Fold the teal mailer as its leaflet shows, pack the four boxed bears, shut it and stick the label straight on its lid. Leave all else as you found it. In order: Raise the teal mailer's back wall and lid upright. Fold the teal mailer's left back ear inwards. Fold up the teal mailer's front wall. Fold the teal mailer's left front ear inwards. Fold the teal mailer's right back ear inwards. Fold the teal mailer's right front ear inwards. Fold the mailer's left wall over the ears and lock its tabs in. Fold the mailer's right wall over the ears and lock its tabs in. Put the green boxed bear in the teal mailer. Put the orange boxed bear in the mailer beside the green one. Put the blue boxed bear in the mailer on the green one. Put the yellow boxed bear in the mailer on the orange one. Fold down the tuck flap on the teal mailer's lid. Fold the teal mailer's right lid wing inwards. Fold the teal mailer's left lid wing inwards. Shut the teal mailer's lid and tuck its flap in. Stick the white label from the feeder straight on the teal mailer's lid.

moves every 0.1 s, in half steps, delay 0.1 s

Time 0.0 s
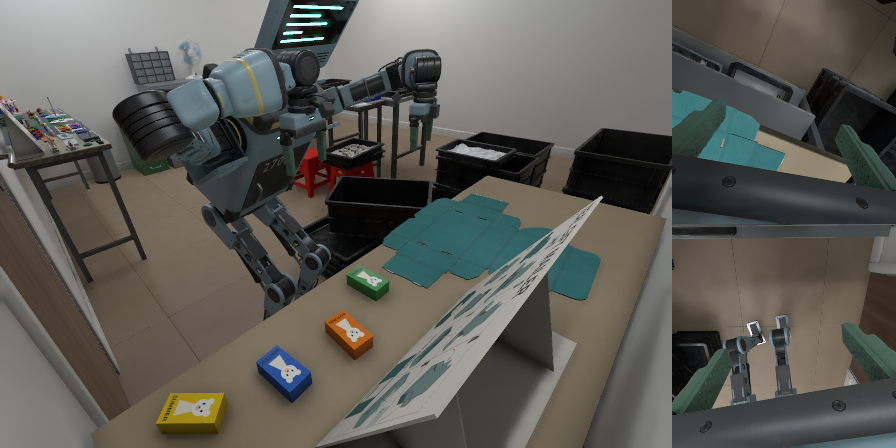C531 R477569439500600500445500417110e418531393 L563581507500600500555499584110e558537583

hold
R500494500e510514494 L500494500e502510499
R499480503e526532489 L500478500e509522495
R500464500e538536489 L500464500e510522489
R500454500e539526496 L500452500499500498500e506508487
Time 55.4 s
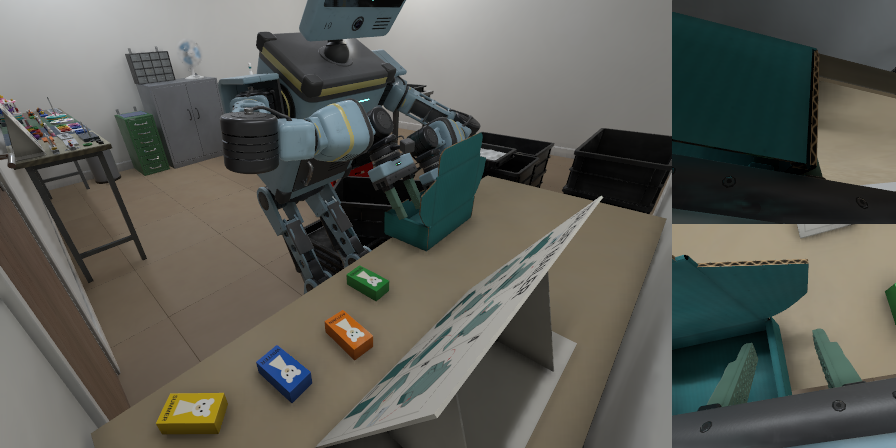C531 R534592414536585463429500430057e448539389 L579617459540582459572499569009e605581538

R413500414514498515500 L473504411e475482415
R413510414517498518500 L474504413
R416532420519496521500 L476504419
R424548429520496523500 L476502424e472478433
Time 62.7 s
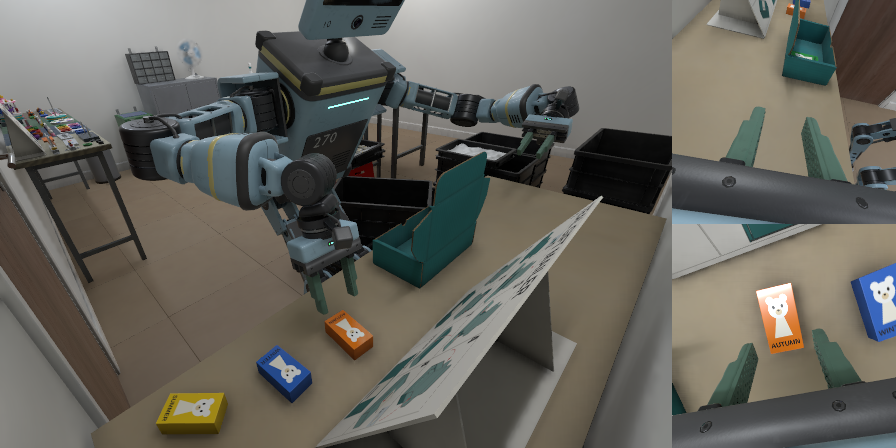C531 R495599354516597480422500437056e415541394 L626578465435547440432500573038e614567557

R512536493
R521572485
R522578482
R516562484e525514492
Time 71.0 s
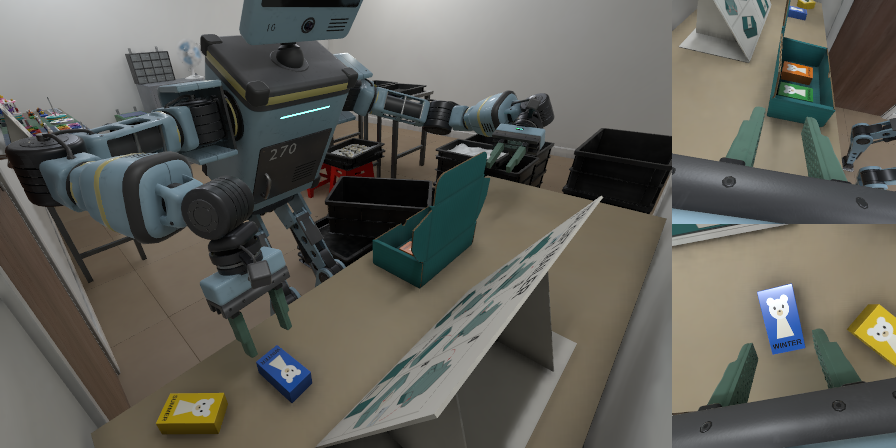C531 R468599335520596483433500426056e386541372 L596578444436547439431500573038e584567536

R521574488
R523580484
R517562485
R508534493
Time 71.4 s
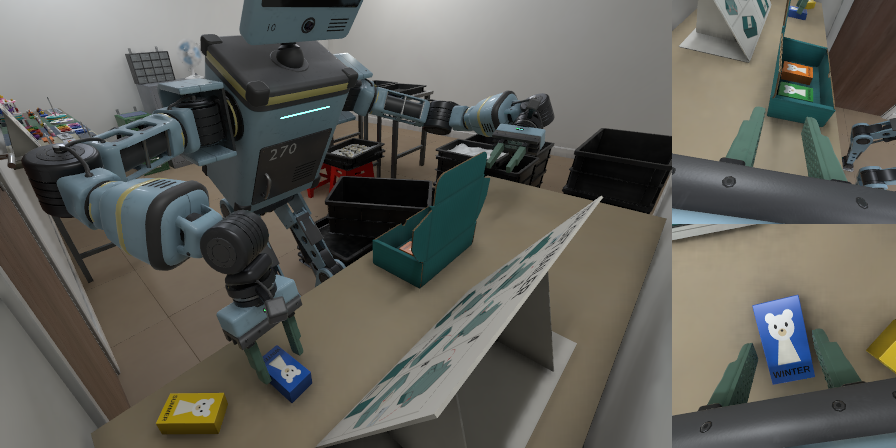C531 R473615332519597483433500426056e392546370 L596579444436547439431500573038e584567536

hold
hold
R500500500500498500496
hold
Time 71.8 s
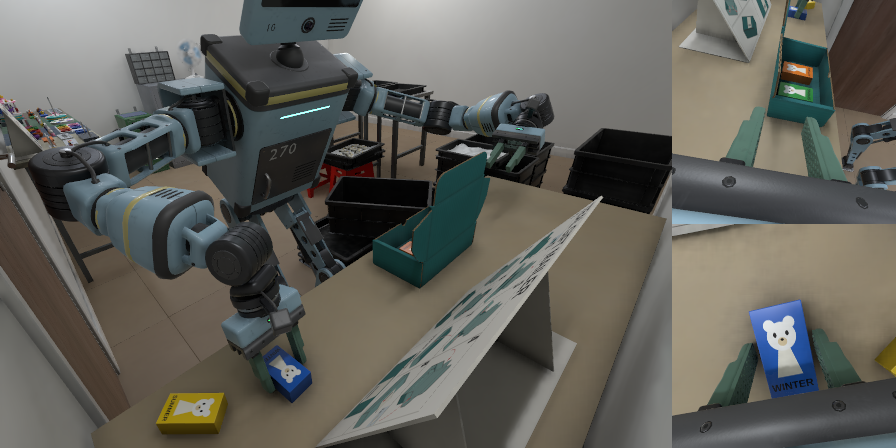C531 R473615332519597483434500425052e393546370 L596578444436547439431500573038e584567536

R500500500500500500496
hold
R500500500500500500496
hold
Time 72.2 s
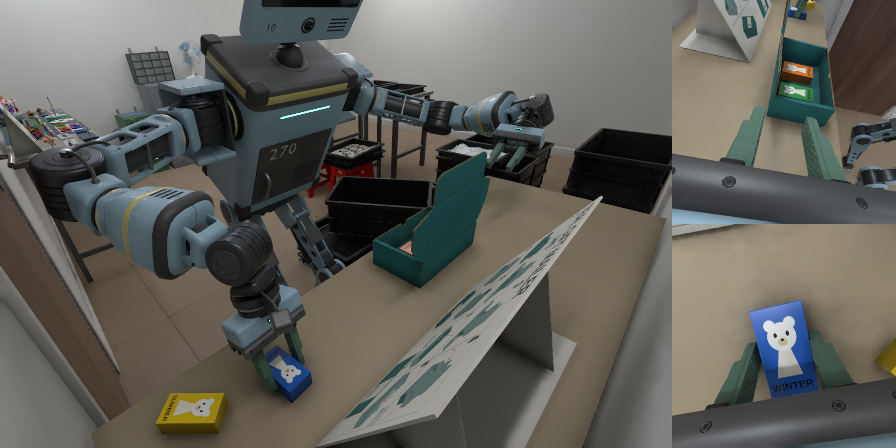C531 R473615332520597483434500425044e393546370 L596578444436547439431500573038e584567536

R500500500500500500496
hold
R500500500500500500496
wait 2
R502440499
R507384505e496460500
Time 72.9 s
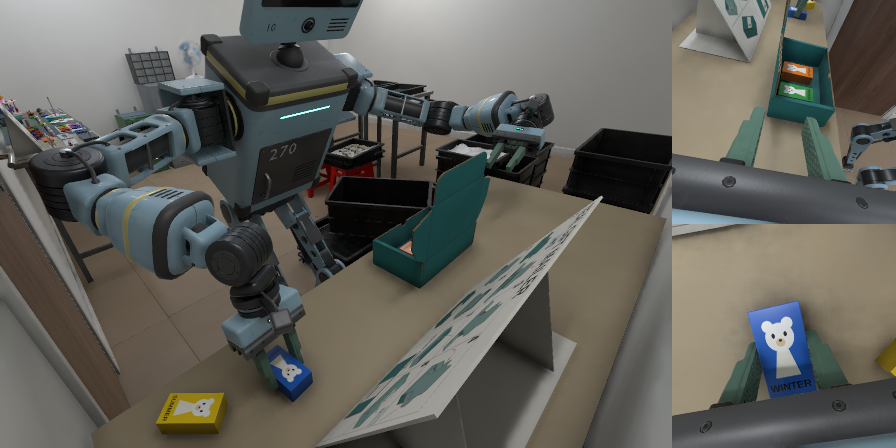C531 R473611332520597483434500425043e392545370 L596579444436547439431500573038e584567536

R528378532500502500500e508458498
R551412563e526470494
R571450586500504500500e543478491
R583480602500504500500e563486489
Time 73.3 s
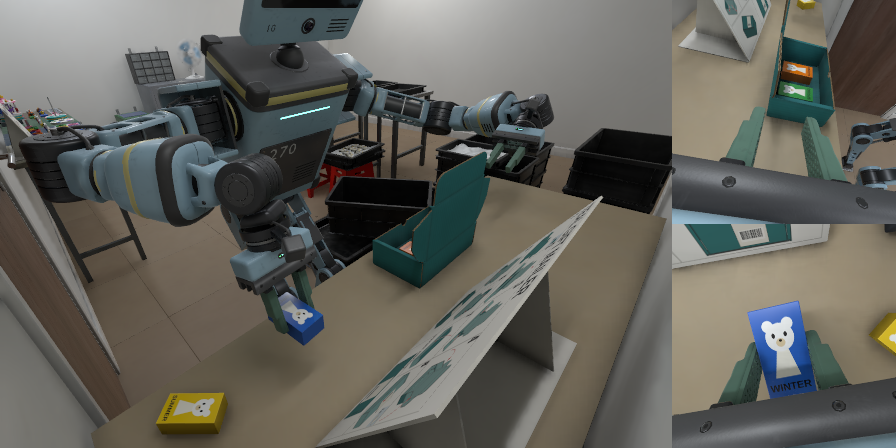C531 R483590344519596482432500426043e397537369 L596578444436547439431500573038e584567536

R587498609500504500500e577492489
R587500609e587490493
R586498607502502499500e597488499
R587500609502504499500e603490505
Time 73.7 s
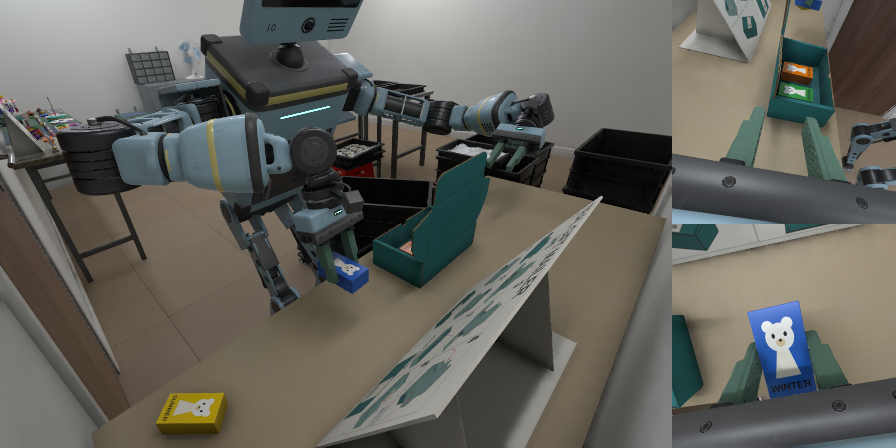C531 R502590368518597482431499428043e416535368 L596578444436547439431500573038e584567536

R590500605e609494512
R593500603500502500500e618494523
R598502600500504500500e622494535
R602502595
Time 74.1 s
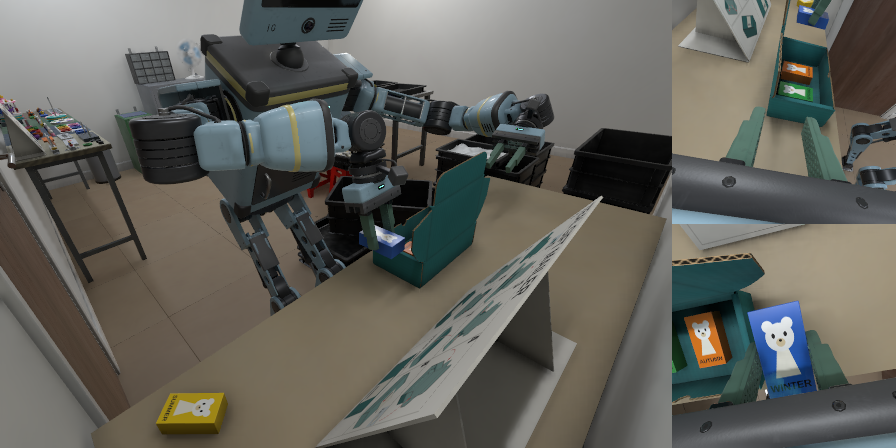C531 R526590394517597481428499430043e442533373 L596578444436547439431500573038e584566536

R602508591502502499500
R604504587
R606506586
R604512583499502498500
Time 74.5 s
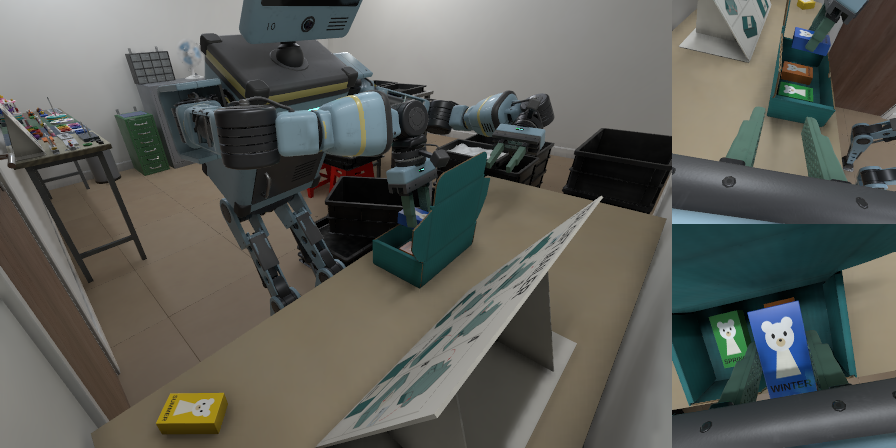C531 R546591411517597482428500431043e467535387 L596579444436547439431500573038e584567536

R576538562
R545566536
R520574514
R505560501
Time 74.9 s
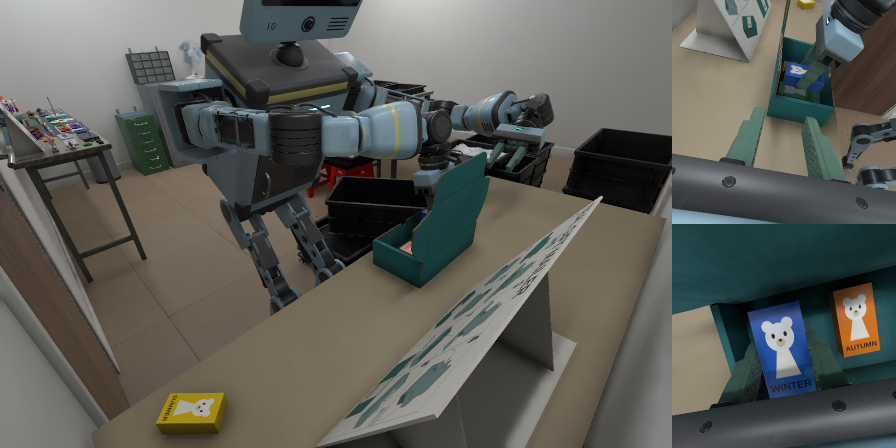C531 R558603420517597481427500432043e479542398 L596579444436547439431500573038e584567536

R499534498
R499510498500500500513
hold
hold
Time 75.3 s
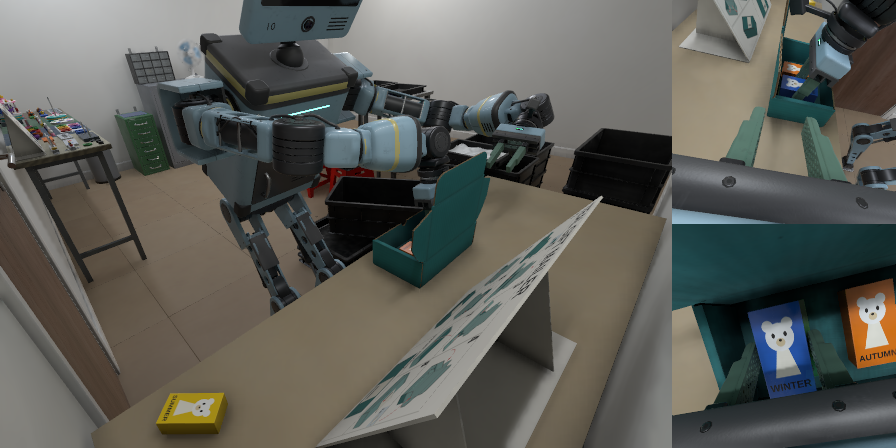C531 R558608420517597481427500432056e479544399 L596578444436547439431500573038e584567536

hold
R500494500
R500458500
R493424492
R456436461500504500500
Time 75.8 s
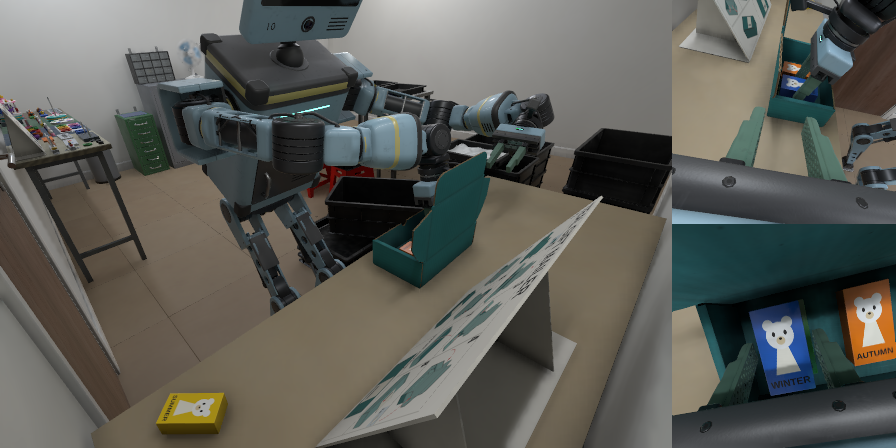C531 R558601420518597481427500432056e478540397 L596579444436547439431500573038e584567536

R415466430500510500500
R394482414500512500500
R391484413501512502500e394480423
R393486412501514502500e392482434
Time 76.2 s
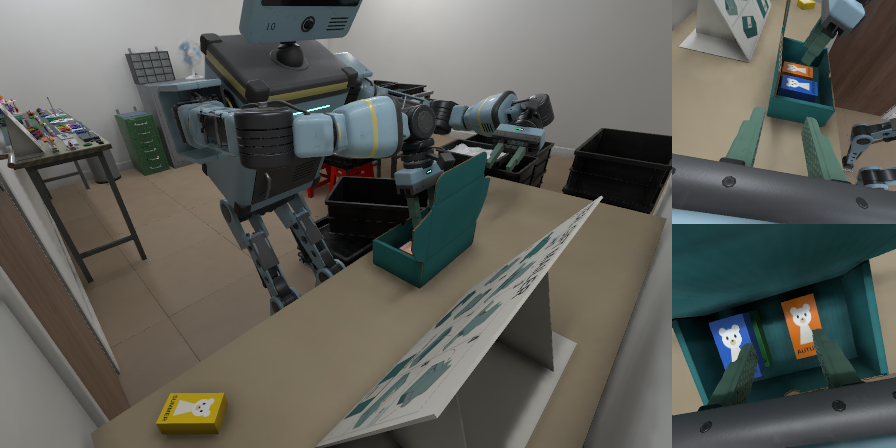C531 R539593405517596480423500437056e458535380 L596579444436547439431500573038e584567536

R394488414501516502540
R393494412501516502540
R394500409500518500540
R394506409498522501528
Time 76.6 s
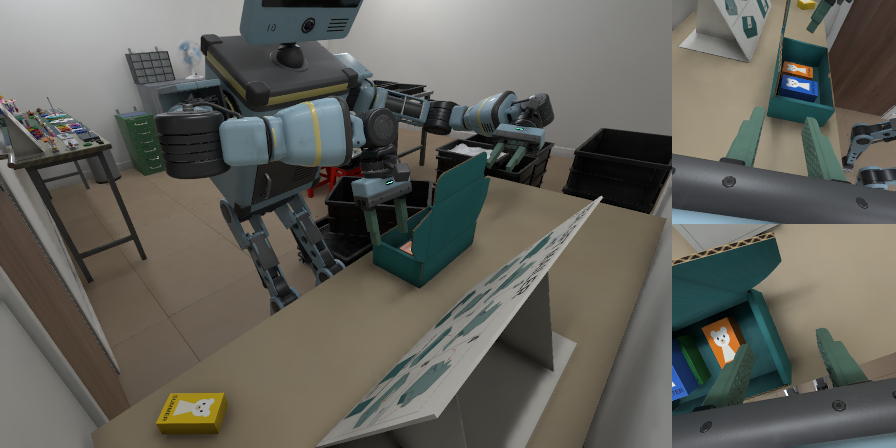C531 R516591386514597478416500446077e432534370 L596578444436547439431500573038e584567536

R395508411499524503500e390506483
R396512410501524502500e391502492
R395512408501524502500
R395512408500524500500
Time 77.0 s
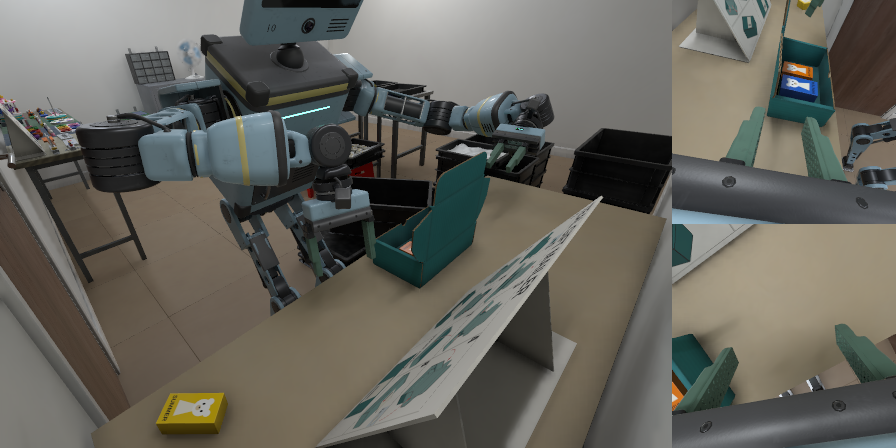C531 R492593366510597476407500462098e408535368 L596578444436547439431500573038e584567536

R395514408498524501500
R395512408498524501500
R394512409499526503500
R395512411501526502500
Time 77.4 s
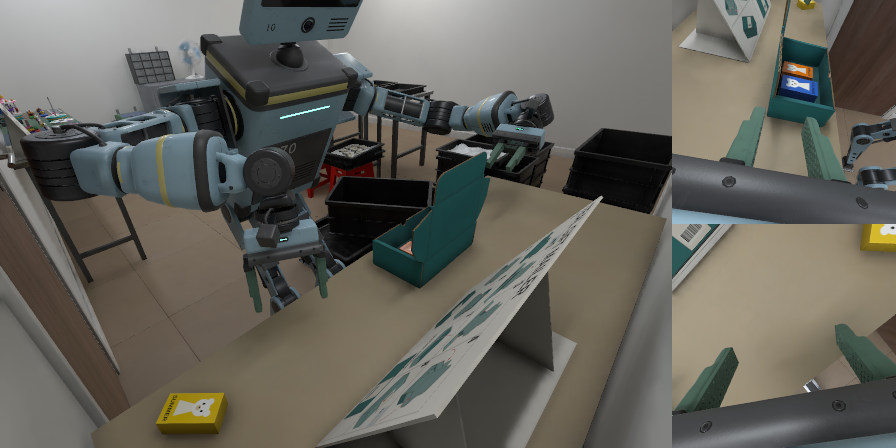C531 R469596346505597475402500480098e388539371 L596579444436547439431500573038e584567536

R396512410500524500500e439504522
R396512410498524501500e448500521
R405510417498522501500
R442506448498514501500
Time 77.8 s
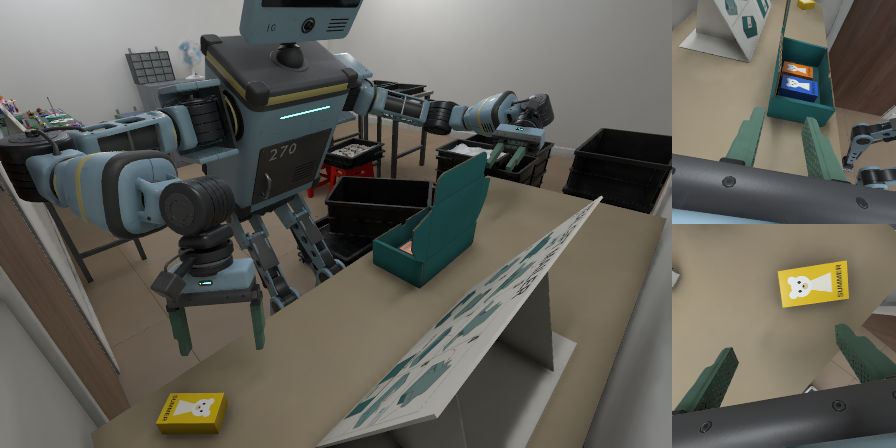C531 R446598326500597475400500499098e377540376 L596579444436547439431500573038e584567536

R481502483
hold
hold
hold
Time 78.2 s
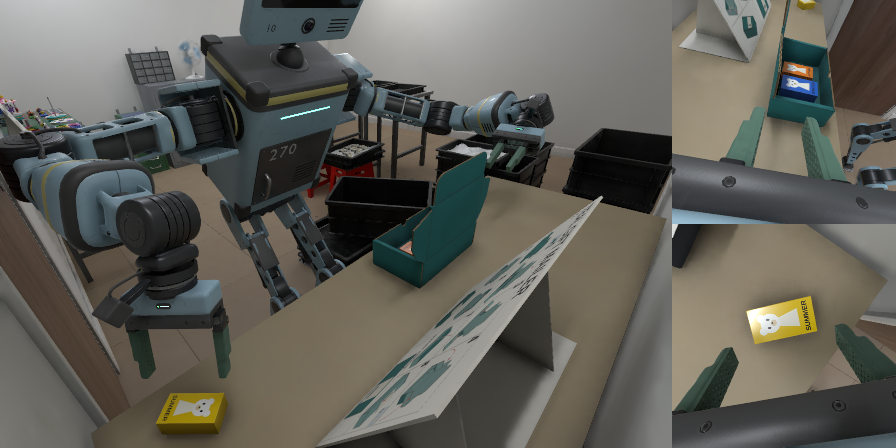C531 R441599322499597474400500503098e376540376 L596578444436547439431500573038e584567536

hold
hold
R503500501
hold
hold
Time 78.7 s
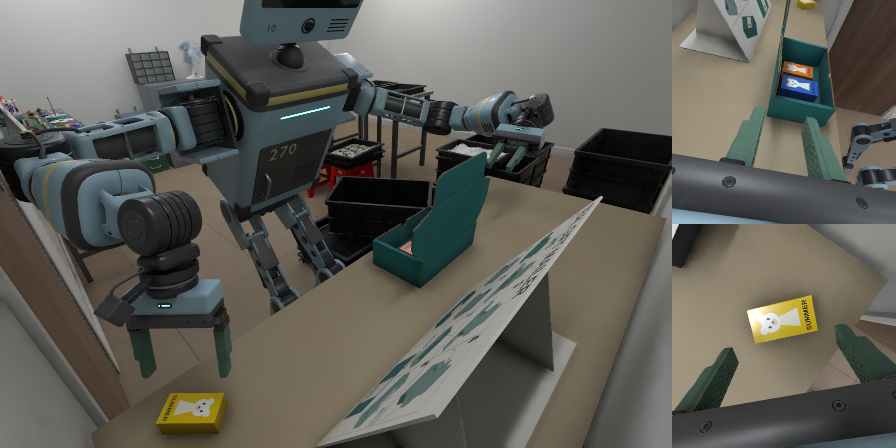C531 R442599322499597474400500503098e376540376 L596578444436547439431500573038e584567536

hold
R502538487
R502574476502500499500
R501578474
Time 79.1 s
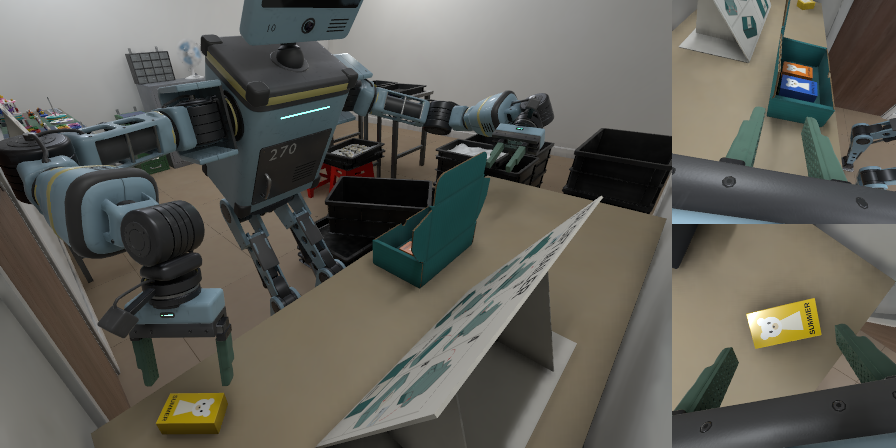C531 R442607320499597475400500503098e379542375 L596578444436547439431500573038e584567536

R499560478
R500532488
hold
hold
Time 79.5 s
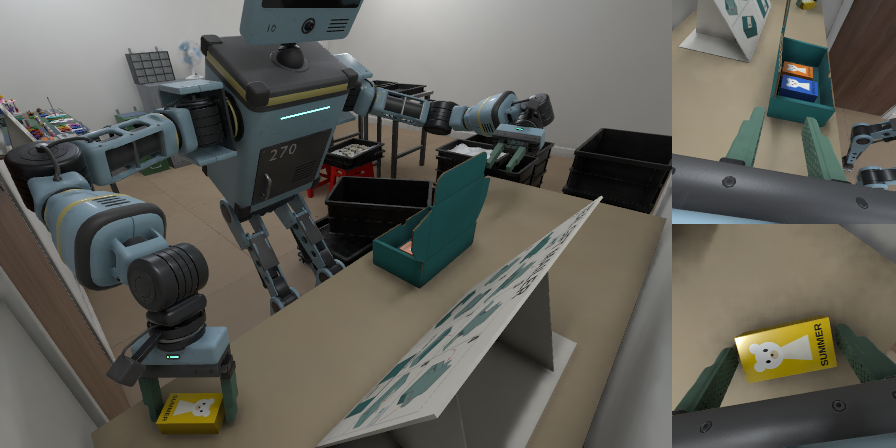C531 R442615317499597475400500503098e381544374 L596578444436547439431500573038e584567536

R500500500500500500496
hold
R500500500500500500496
hold
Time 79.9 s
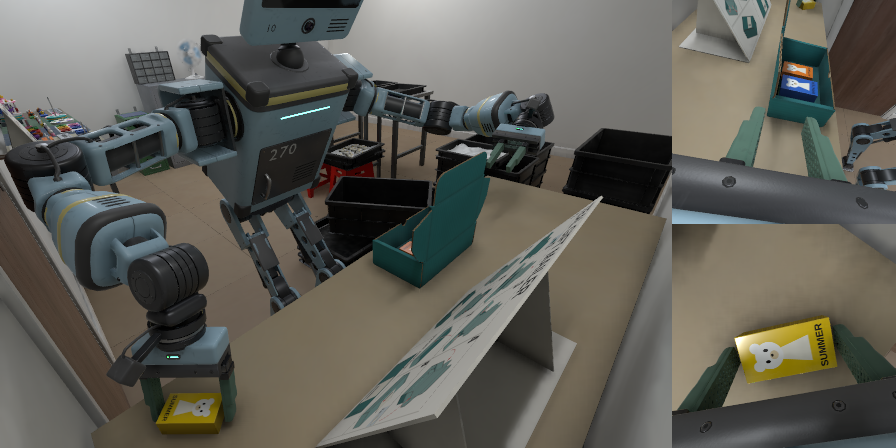C531 R442615317499597475400500503090e381544374 L596578444436547439431500573038e584567536

R500500500500500500496
hold
R500500500500500500496
hold
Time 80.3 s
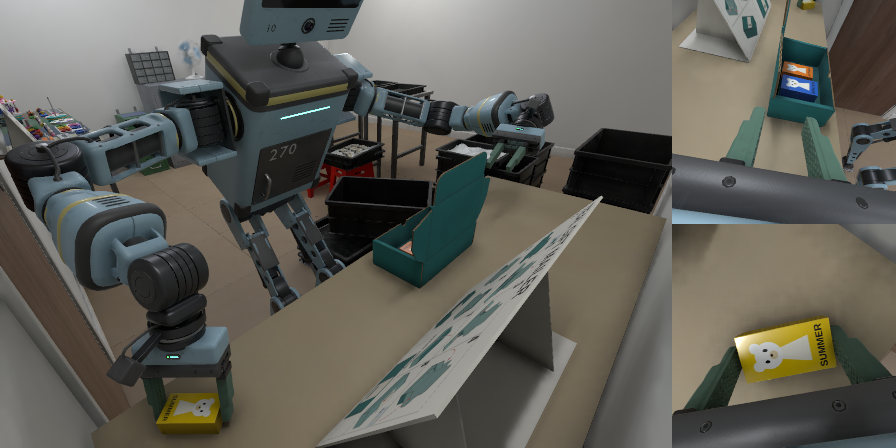C531 R442615317499597475400500503082e381544374 L596578444436547439431500573038e584567536

R500500500500500500496
hold
R500500500500500500496
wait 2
R501438502500500500506
R509380507
R535378533500492500500e500466500
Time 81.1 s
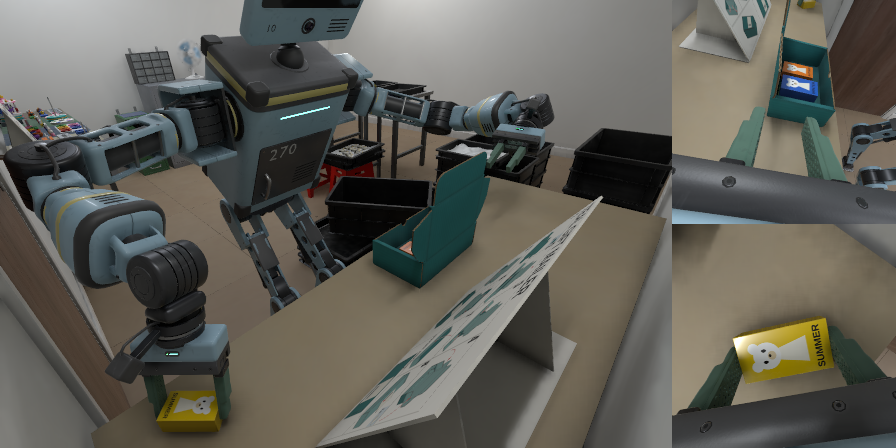C531 R443602317500597474400500503081e380542375 L596578444436547439431500573038e584567536

R567412563500482500500e515468494
R592454583500476500500
R605486596500474500500
R608498601500472500500
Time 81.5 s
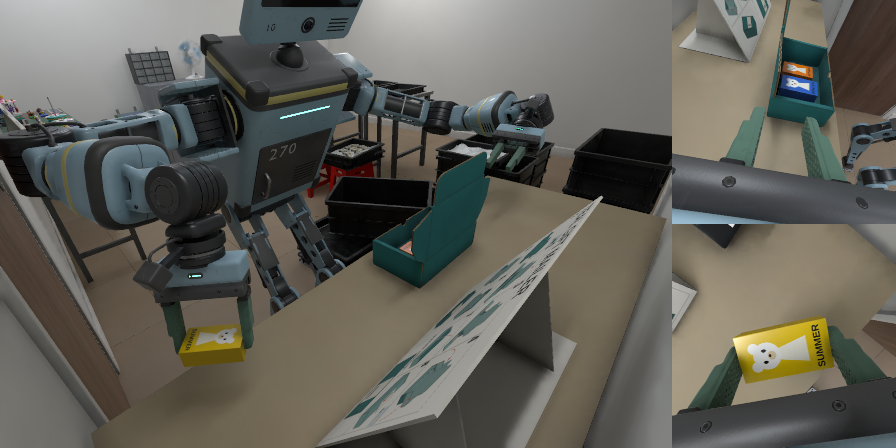C531 R458590332503597474401500488081e386537372 L596579444436547439431500573038e584567536

R608498601502472499500
R608500601502472499500e578484482
R608500601502472499500
R608498601502472499500
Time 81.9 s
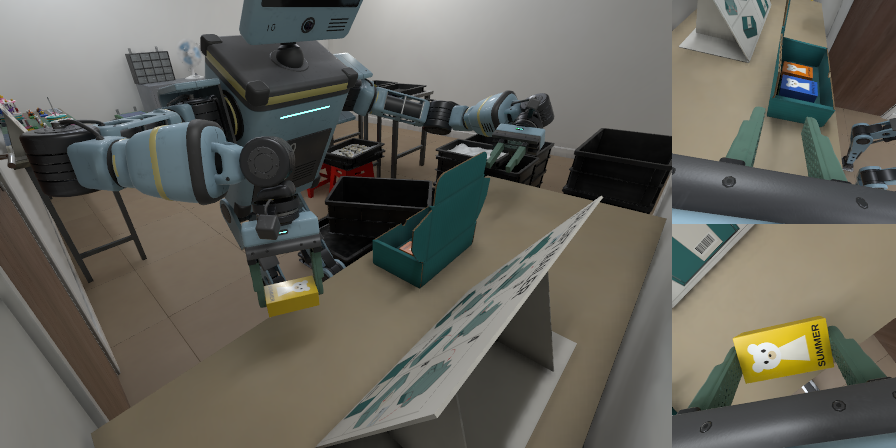C531 R482590354508597475405500467081e403534368 L596578444436547439431500573038e584567536

R606500602502472499500
R609498603500472500500e613492503
R608500601500474500500e616490513
R611500597501476497500e621494524
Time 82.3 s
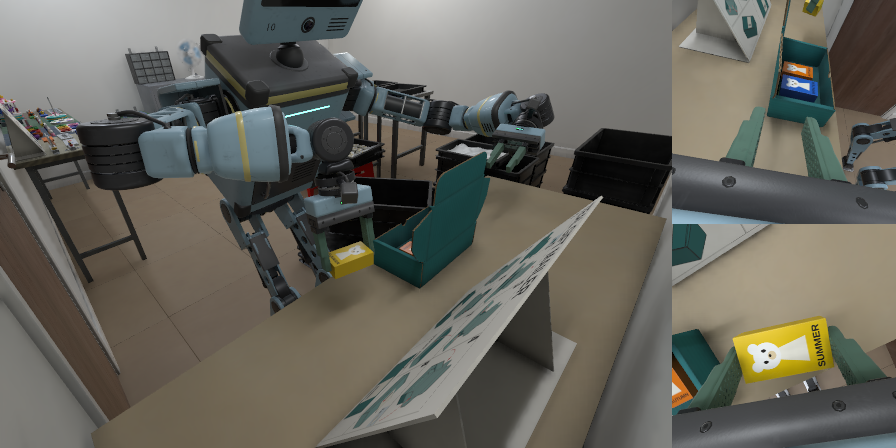C531 R506590376513597478414499448081e428533369 L596579444436547440431500573038e584568536

R614500595501476497500e622496535
R615510593500480500500e624504545
R612514585500484500500e614512552
R587538565501488497500e587520546
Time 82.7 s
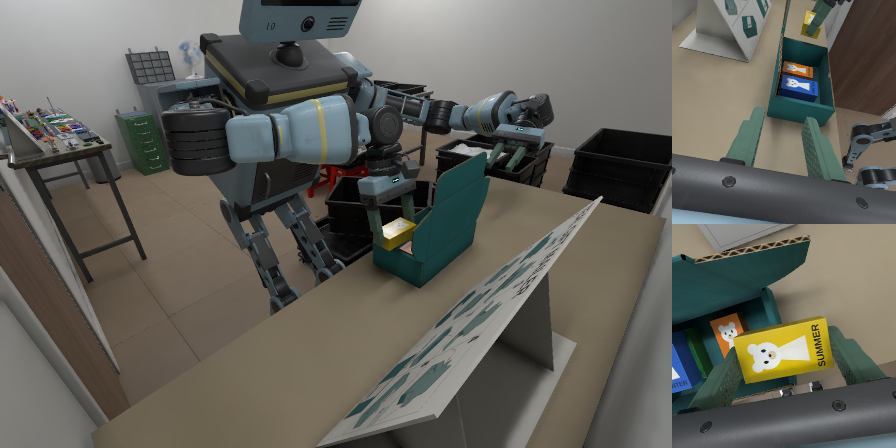C531 R531591397516597480424499435081e455534379 L596579444436547439431500573038e584567536

R557566541501492497500e560536535
R527572519
R506566503
R498536497
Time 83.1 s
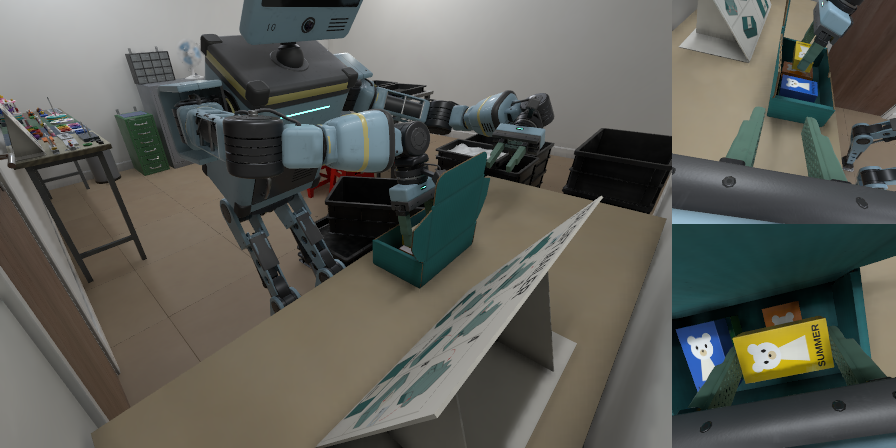C531 R542604405518597482427500431081e463541383 L596579444436547439431500573038e584567536

R499512498500500500511
R499500498
hold
hold
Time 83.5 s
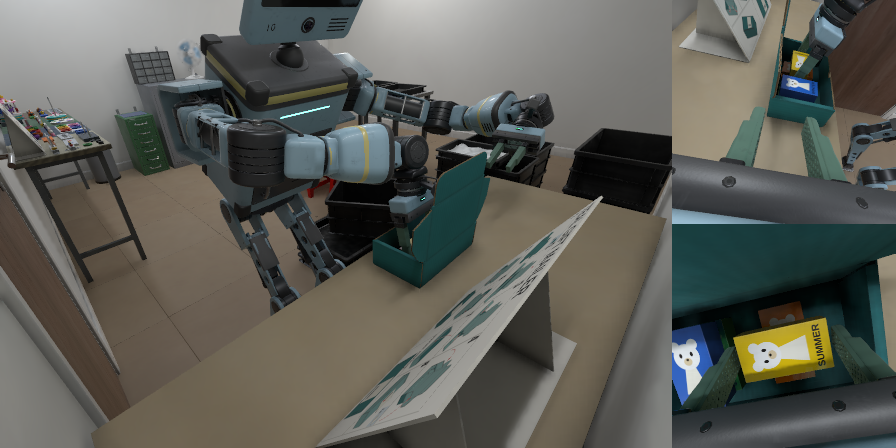C531 R542607405518597482427500431092e463542383 L596578444436547439431500573038e584567536

R500492500
R500456500
R501424497
R500444500
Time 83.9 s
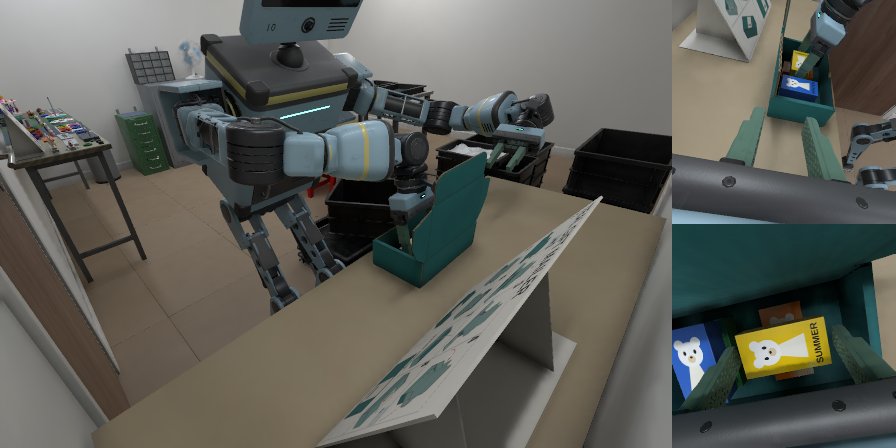C531 R542598405518597482427501432092e462538383 L596578444436547439431500573038e584567536

R500482500
hold
hold
R463486485522526487460
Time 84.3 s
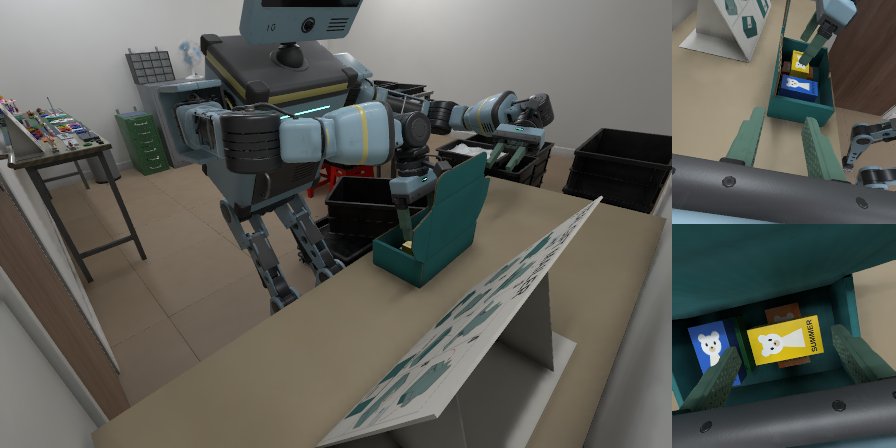C531 R542596405518597482427500431092e462537383 L596579444436547439431500573038e584567536

R428468468547550473460
R418460460556558469460
R426460460558560476460
R445456462559562486460
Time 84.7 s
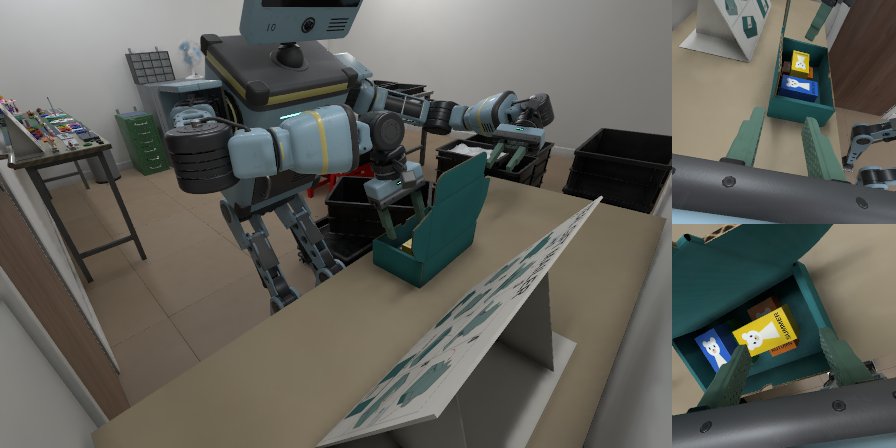C531 R528589398533594505412533466055e433541370 L596578444436547439431500573038e584567536

R464452466560562495467e422506486
R481452467559560505500e452498493
R490450467561558513500e473500497 L497498495
R495450468562558515500e483500498 L479490468502500496500
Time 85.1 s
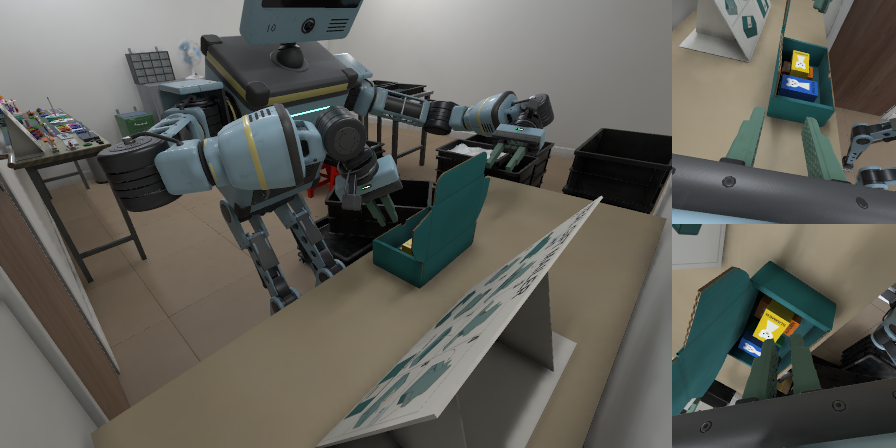C531 R520578391543586528410536526014e421542368 L596578444436547439431500573038e584567536

R503450466561556513500e490500499 L458484441504500495500
R526448453554548513500 L448480426506500494500
R549450441545538509500 L448484426506500494500
R570460441525522504500 L451498436
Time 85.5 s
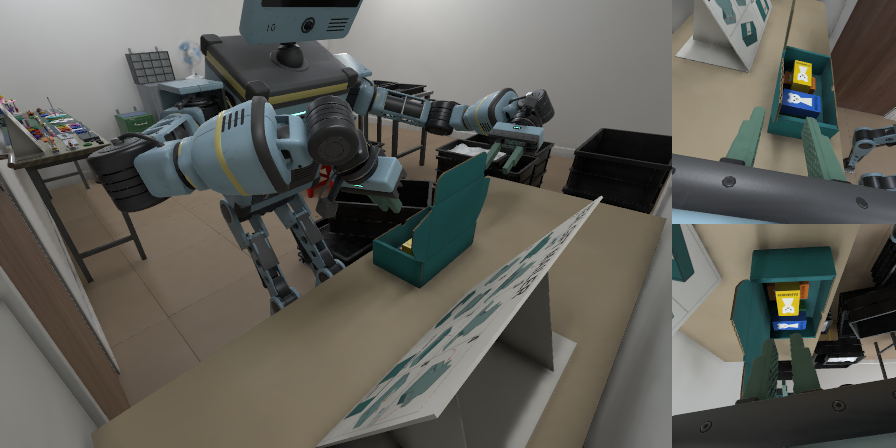C531 R525565380550572547429503571014e424542368 L586575429438552441432500573038e584565526

R579472442509508499540 L453514444502500499500
R586476457 L455526447
R588480476499500498500 L456534449
R589484501 L461534458500500500462
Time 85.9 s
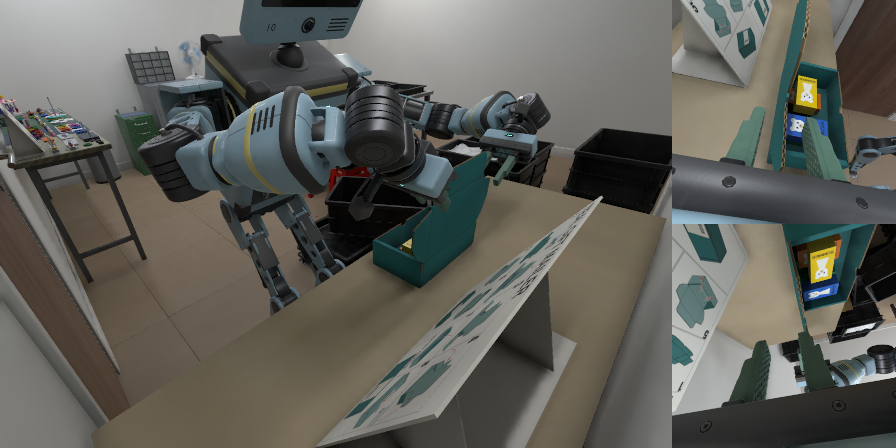C531 R541560370552570549432499573044e446538374 L577579419438553442432500573038e581568518

R588488543 L478520478
R586494579
R587494593
R586494591
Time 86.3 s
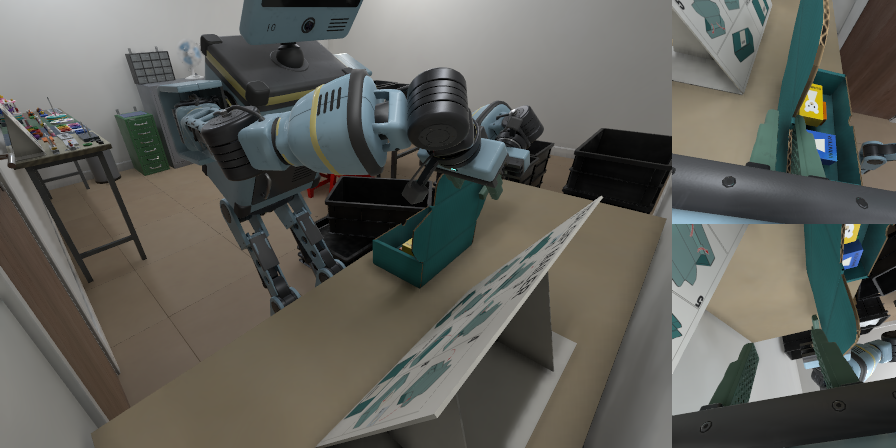C531 R560557382552570549432499573054e464536384 L573582414438553442432500573003e580570516

R586496591499500498500
R573496580
R540496544
R511498510
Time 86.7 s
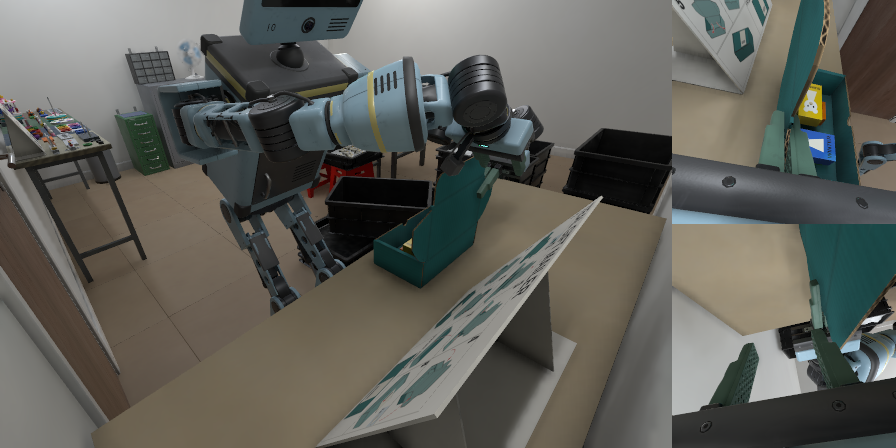C531 R577556400552570549432500573054e477534396 L573582415438553442432500573003e580570516

hold
hold
hold
hold
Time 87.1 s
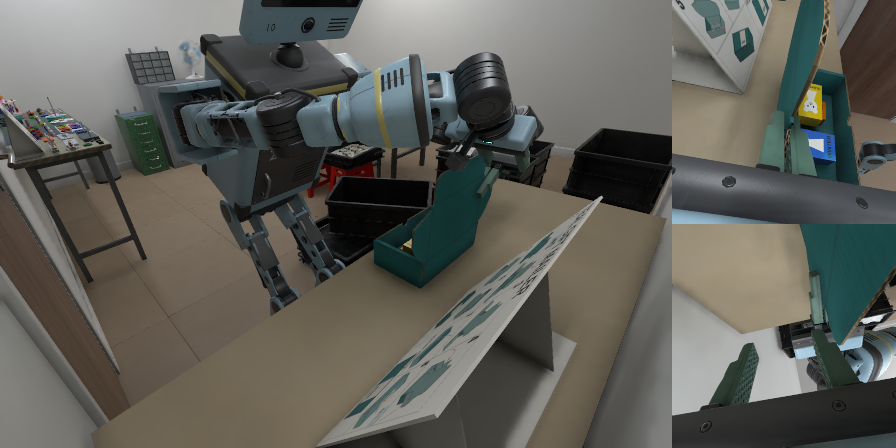C531 R577556400553570549432500573054e477534396 L573582414438553442432500573003e580570517

hold
L501498502
hold
hold
R485500518
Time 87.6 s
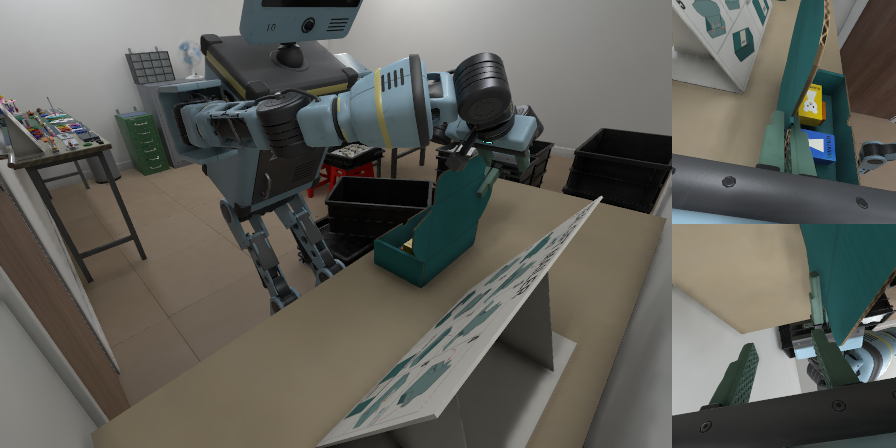C531 R577556400553569549432500573054e477534396 L573582415438553442432500573003e580570517

R471500538e451504448
R463508540
R463520540
R460538526
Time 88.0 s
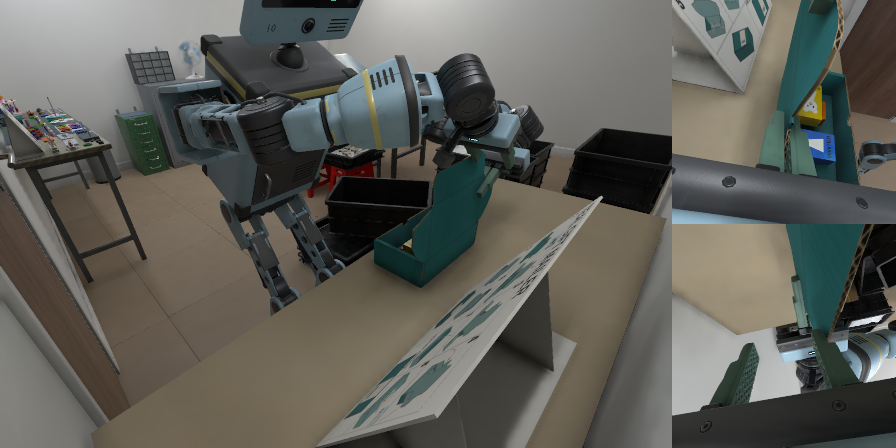C531 R571557407553569548432501574053e466535386 L573582415438553442432501573003e580570517

R455556503 L502498499
R443566471
R435562448498498501500
R436554435
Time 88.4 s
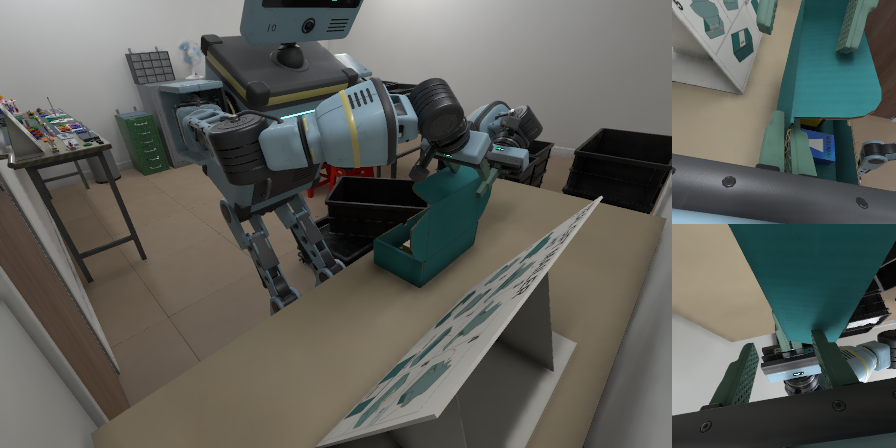C531 R561567406553569549432500574054e453542377 L572582415438553442432501573003e580570517

R446544432
R453532435
R453514444
R442492441502502496500
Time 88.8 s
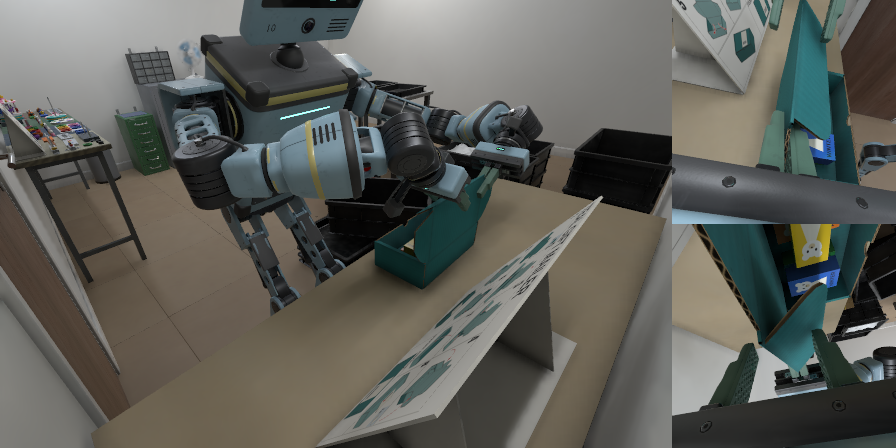C531 R549574393553569550432500573055e443546373 L573582414438553441431500572003e580570517

R432474431508504490500e424502477
R447468413513510483500
R475474401518516475500
R500504409522526466500
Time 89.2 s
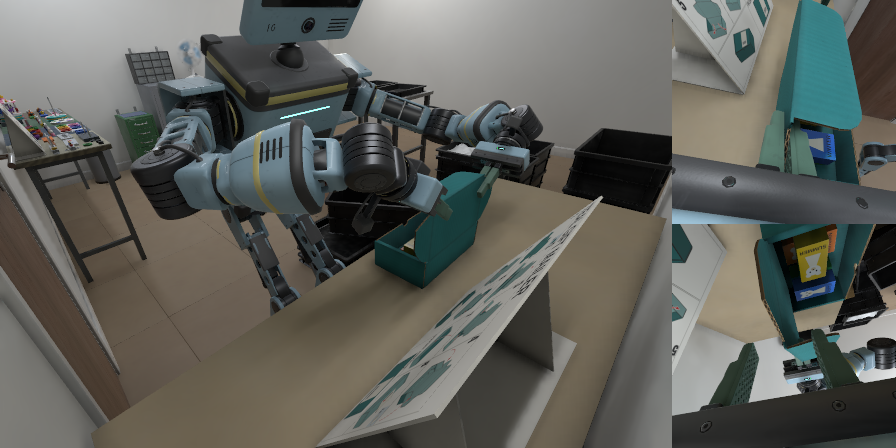C531 R537568377563559551436500577054e429550369 L573582415438553442432500573003e580570517

R516536428525538460500
R511568456523540461500
R500588488517534469500
R478570522508528482500
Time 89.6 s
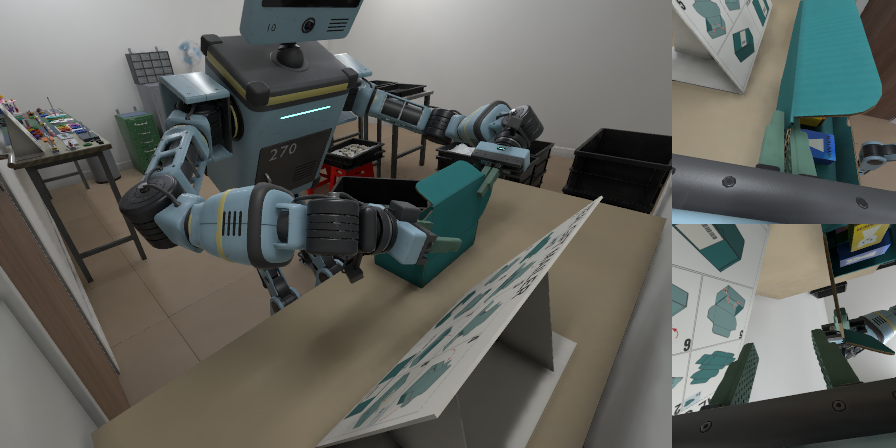C531 R539578364587530540458500591054e419568372 L573582415438552442432500573003e580570517

R454528548502524492500
R461502560501504497500
R489500564501474502500e503502501
R520502565501450502500e561510501
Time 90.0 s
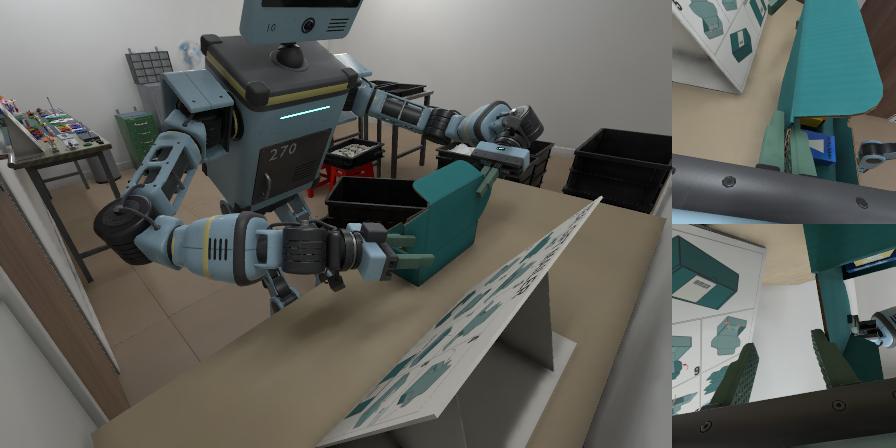C531 R532585375590525536463500593054e408571373 L572582415437553443433500574003e580569516

R540502569500438500500e604516507
R543500565500448500500
R539500551500470500491
R536498534500486500500
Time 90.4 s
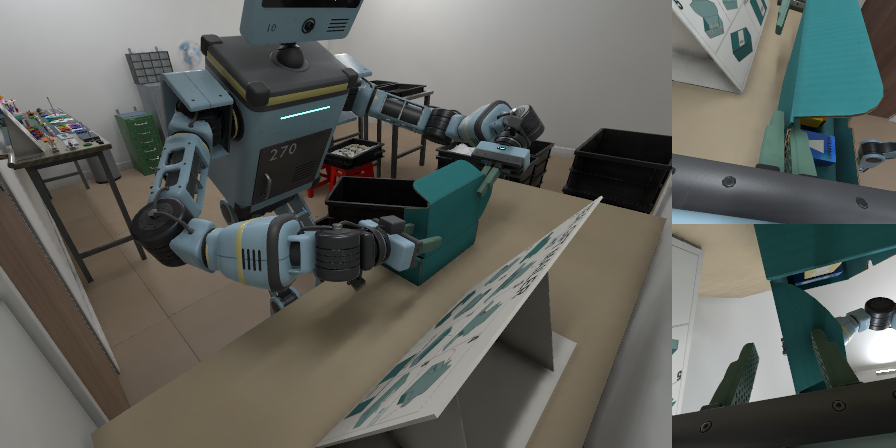C531 R539585387573524563434500576054e426573374 L573582415437552443433500574003e580570516

R536498523500494500479
R530498512
R525500506500500500467
R515500503
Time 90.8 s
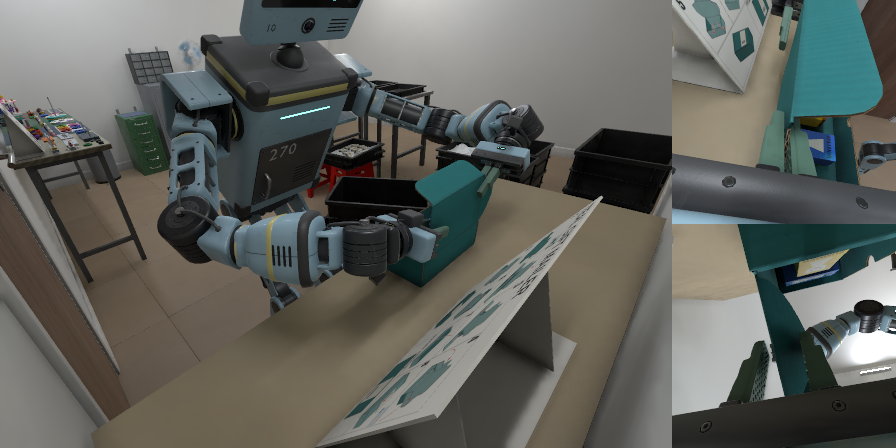C531 R546584391571524567431500573026e433573376 L573582415438553442432500573003e580570517

hold
R503500501
hold
hold
L497500499500500500521
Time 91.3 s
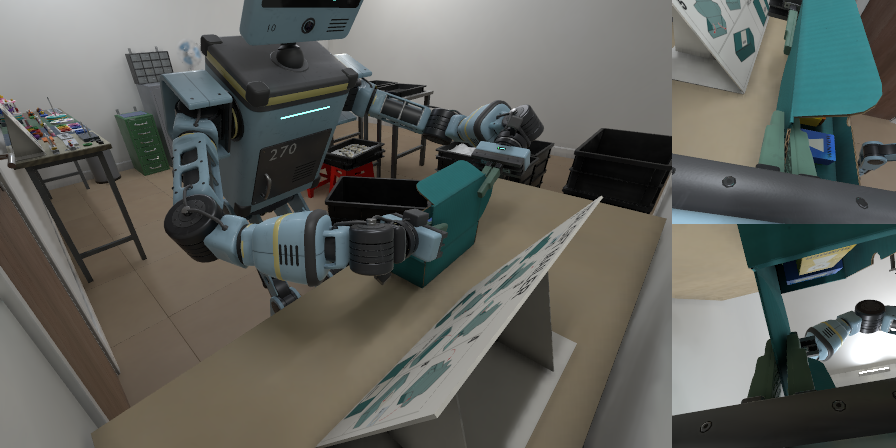C531 R547584391570524567431500572008e434573376 L573582415438553442431500573003e580570517

hold
hold
hold
hold
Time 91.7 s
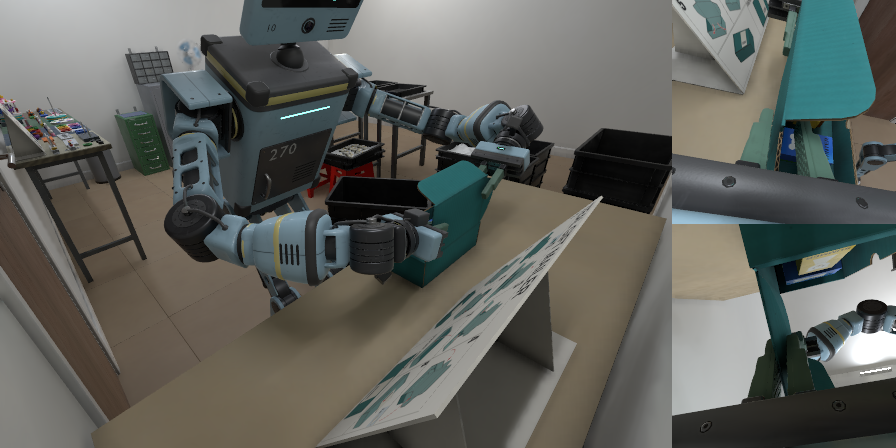C531 R547585391571524566431500573008e434573376 L573582415438552442431500573024e580570517

L519484517
L549462543
L568448560
L568446560500500500530
